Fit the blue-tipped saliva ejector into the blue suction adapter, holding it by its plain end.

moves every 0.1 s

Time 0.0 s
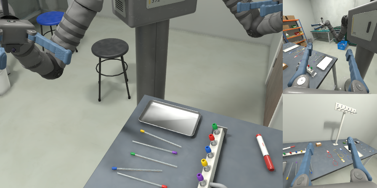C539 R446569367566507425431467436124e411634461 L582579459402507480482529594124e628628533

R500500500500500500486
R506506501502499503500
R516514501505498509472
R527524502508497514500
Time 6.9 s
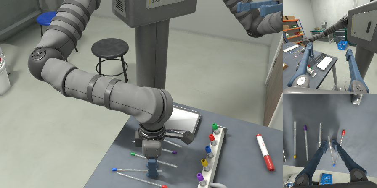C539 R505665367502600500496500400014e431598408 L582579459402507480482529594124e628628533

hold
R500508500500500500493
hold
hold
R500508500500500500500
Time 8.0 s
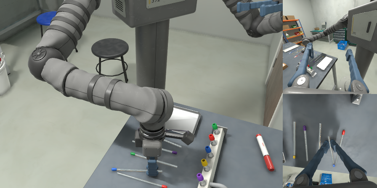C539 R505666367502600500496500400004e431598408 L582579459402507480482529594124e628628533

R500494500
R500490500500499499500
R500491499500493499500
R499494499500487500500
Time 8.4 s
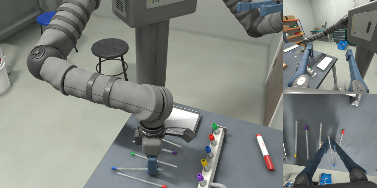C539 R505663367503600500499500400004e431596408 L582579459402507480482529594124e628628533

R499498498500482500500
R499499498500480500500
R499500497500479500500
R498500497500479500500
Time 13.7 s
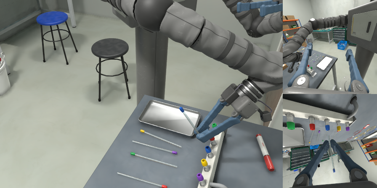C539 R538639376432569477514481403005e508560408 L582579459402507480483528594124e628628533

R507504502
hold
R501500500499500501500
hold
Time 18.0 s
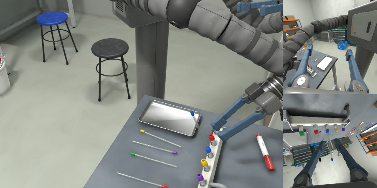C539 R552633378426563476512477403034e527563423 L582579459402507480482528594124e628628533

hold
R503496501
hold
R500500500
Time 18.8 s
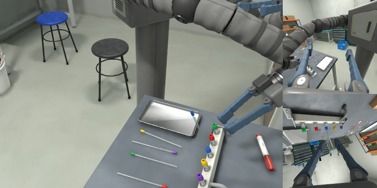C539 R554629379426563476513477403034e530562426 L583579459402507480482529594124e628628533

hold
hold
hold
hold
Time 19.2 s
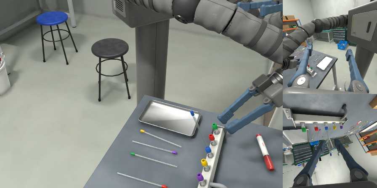C539 R554629379426563476512477403034e530562426 L582579459402507480482529594124e628628533

hold
hold
hold
hold
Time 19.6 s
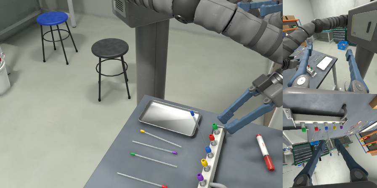C539 R554629379426563476512477403034e530562426 L582579459402507480482529594124e628628533

done
